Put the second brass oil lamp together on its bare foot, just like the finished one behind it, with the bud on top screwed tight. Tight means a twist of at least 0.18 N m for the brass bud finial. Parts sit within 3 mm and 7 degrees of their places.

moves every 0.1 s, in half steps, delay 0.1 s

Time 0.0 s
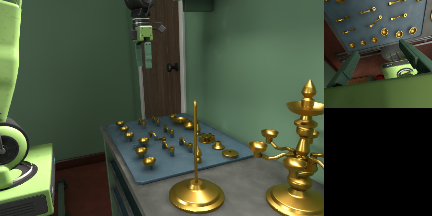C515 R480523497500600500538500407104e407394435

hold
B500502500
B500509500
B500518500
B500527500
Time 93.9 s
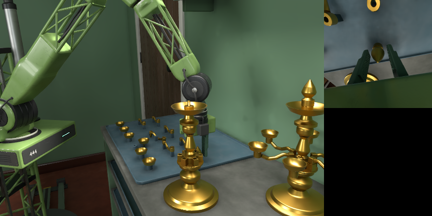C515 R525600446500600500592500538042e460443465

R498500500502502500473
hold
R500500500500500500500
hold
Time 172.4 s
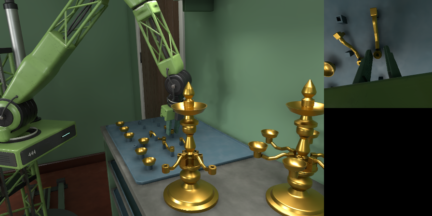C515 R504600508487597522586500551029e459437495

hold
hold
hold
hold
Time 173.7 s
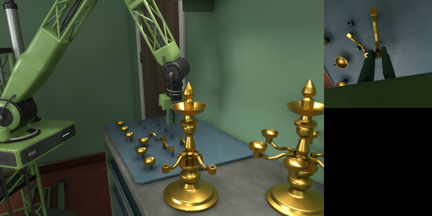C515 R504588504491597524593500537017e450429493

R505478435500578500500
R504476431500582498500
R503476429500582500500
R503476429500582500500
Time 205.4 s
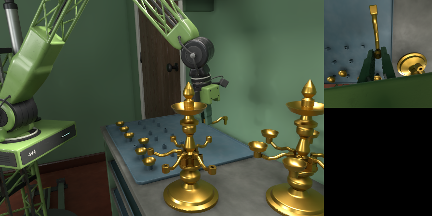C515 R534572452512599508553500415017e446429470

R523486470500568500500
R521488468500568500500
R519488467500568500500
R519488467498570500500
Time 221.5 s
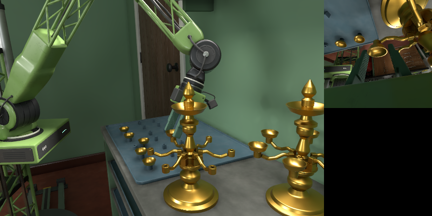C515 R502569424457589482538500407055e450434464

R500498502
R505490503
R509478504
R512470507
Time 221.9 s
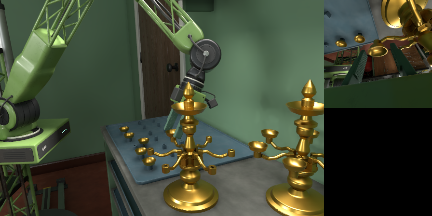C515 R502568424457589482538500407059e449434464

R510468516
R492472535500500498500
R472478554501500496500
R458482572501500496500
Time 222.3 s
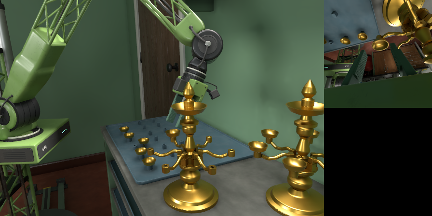C515 R503562428458589482538500407059e446431468

R451490584503500495500
R448500589503500495500
R448506589503500495500
R450514589503500495500
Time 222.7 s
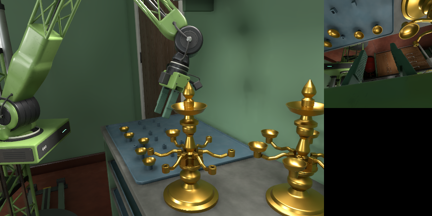C515 R493559446461591483538499407059e437422478

R447516587503500495500
R447522587505500495500
R450524589505500495500
R449522587503500495500
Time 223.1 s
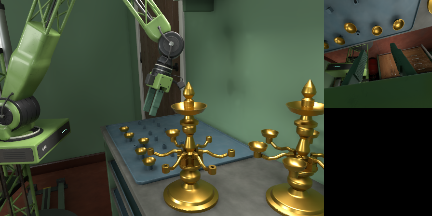C515 R482563465465592485538499408059e431416488

R449522587503502495500
R447524587505502495500
R449526587505500495500
R451528586503500495500
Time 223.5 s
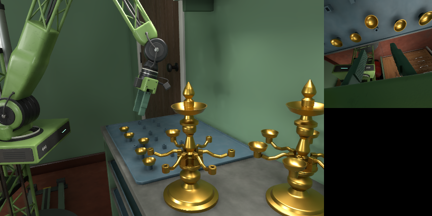C515 R470568484469594487538499407059e426413497

R449532585503500495500
R451538584503500495500
R452542582503500495500
R455546577503500495500
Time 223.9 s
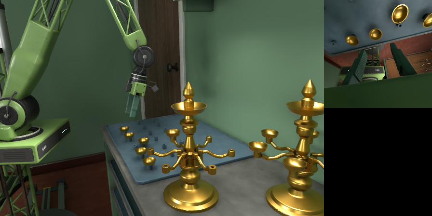C515 R459576503473595488538499408059e425412508

R459550570503500497500
R468548555503500497500
R479544540
R487532522
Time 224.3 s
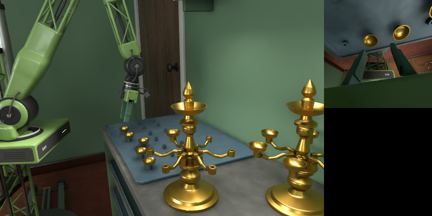C515 R451586518476596489538499408059e430416519

R494522510502500500500
R499510502
hold
hold
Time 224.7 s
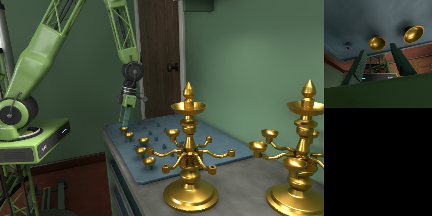C515 R449591521476597490538500408059e434419522

hold
R500510500
R500522500
R502528500
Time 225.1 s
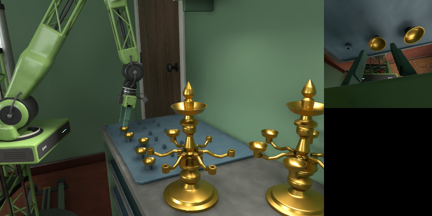C515 R449592521476597490538500408059e435419522

R500528500
R500522500
R500514500
hold
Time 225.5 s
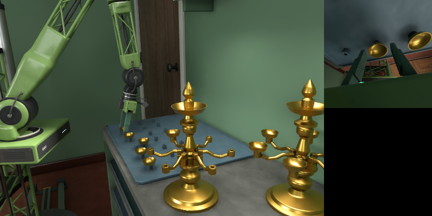C515 R449598521476597490538500408059e441423523

hold
R500500500500500500473
hold
hold
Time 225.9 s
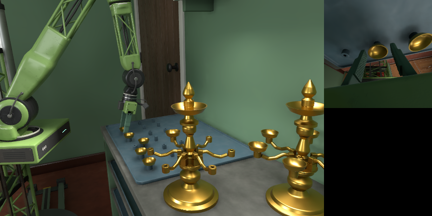C515 R449599521476597490538500408056e442424523

hold
hold
hold
hold
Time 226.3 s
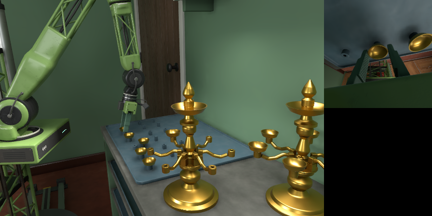C515 R449599521476597490538500408045e442424523

hold
R500486500
R500472500
R503452495
R511442487
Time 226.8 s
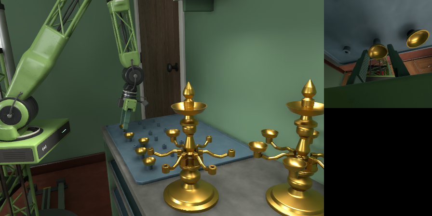C515 R449594521476597490538500408045e439422523

R525450467
R542468446500498500500
R557478430500496500500
R561476421500496500500
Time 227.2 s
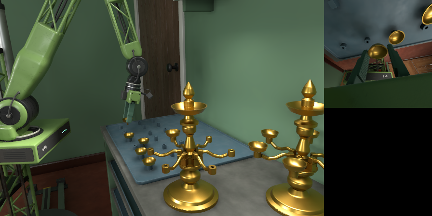C515 R456585512476597490539500408045e430416515

R564476418498496500500
R567478420498496500500
R567478420498496499500
R566478418498496499500
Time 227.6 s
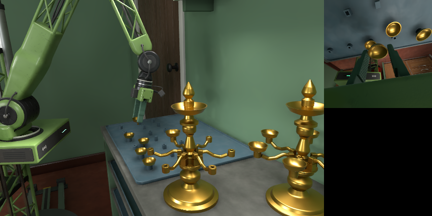C515 R470580495476597490542500409045e432416503

R564476418500496498500
R566478418500494500500
R564478418
R565478420498496500500
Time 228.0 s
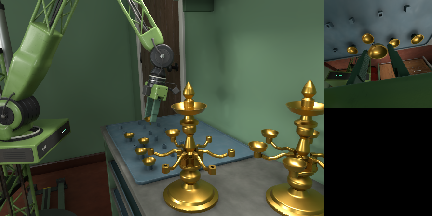C515 R485574476477597489545501411045e434417493

R565476420498496499500
R567478420498496499500
R566478418500496500500
R566478418500494500500
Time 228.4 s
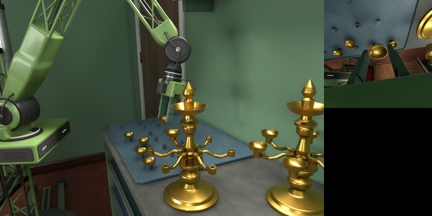C515 R497570461477597488547500412045e438421484

R564478418
R565478420498496499500
R565478420498496499500
R565478420498496499500
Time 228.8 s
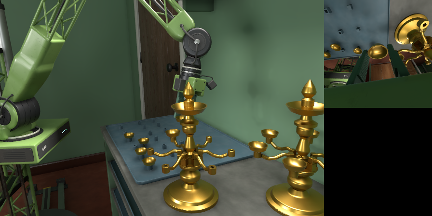C515 R513564441478597487550500414045e443426474

R563478423500496500500
R557484430500496500500
R546502443
R532518461498498499500
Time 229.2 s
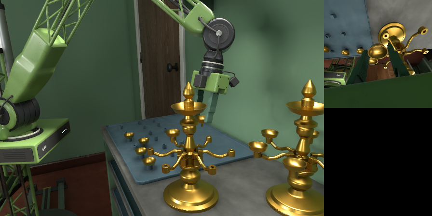C515 R526560425478597487553500415045e449433466

R516524480
R504520493
hold
R500504500
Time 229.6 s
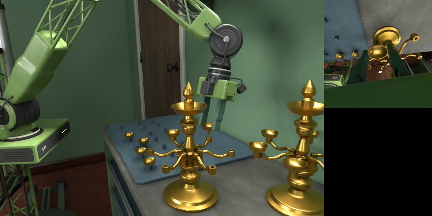C515 R529565420478597486553499415045e453438462

hold
hold
R500504502
R500508502
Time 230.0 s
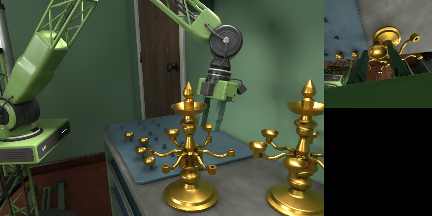C515 R529565420479597486553499415045e453438462

R500514502
R500516500502500500500
R500518500
R500514500
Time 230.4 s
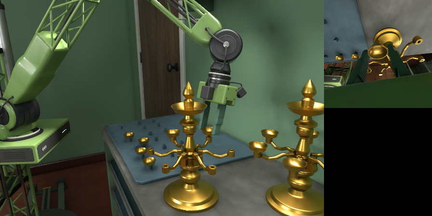C515 R529568421479597486553500415045e455439462

R500508500
R500502500
hold
hold
R500502500500500500516
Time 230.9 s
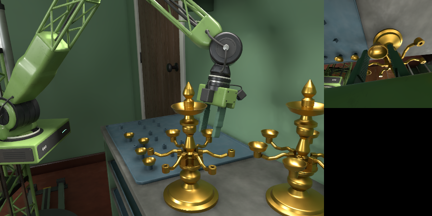C515 R529569421479597486553500415045e455440462

hold
hold
hold
R502492501
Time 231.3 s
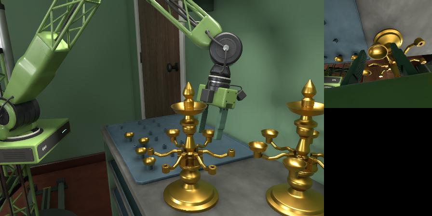C515 R529570421479597486553500415062e455440462

R505480503
R504470507500500500496
R500464510
R485466524
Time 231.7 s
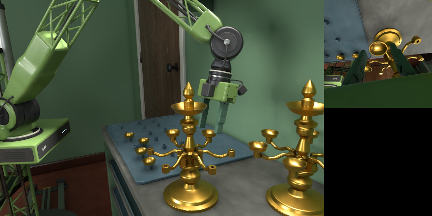C515 R530565422479597486553500415058e454439463

R463472544500502500500
R445480561500504500500
R431488573500506500500
R426498578500506500500
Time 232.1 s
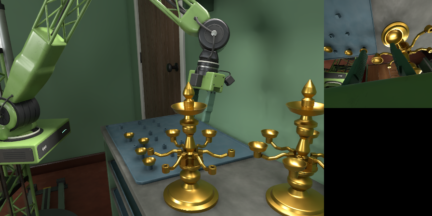C515 R521560432479597487551499414058e447431468

R425508580500504502500
R427516580500504502500
R426520578500506502500
R425522578502506500500
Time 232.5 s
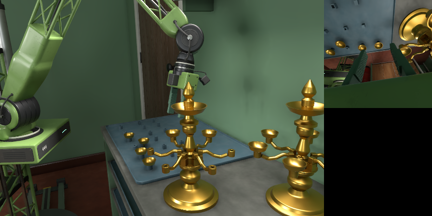C515 R505562450478597487548499412058e438422478

R426524578502506500500
R426524578
R428526577500504502500
R426528578500506502500
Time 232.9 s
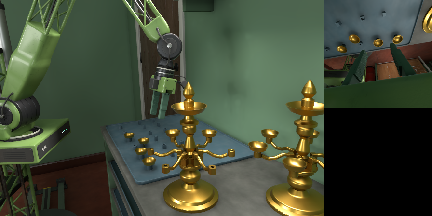C515 R489567467478597488545499411058e432417486

R428530575502506501500
R430534575502506501500
R432540574
R435546572500504500500
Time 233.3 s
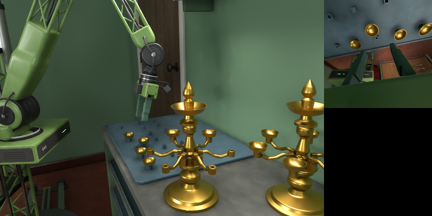C515 R473575484477597489541500409058e428414495

R436550567500506500500
R446552557
R459550543502502501500
R472540528
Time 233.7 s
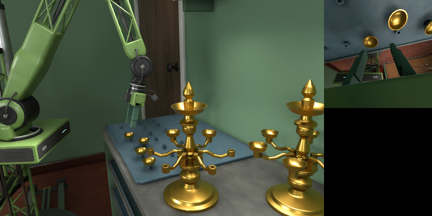C515 R460586497477597489539499408058e432416503

R487530514
R498518507
R499506502500502500500
hold
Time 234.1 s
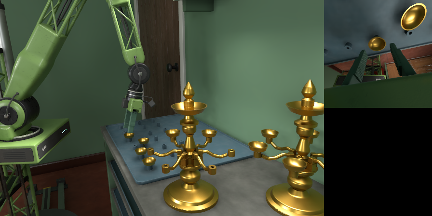C515 R458591500476597490538500408058e438420506

hold
R502502500
hold
hold
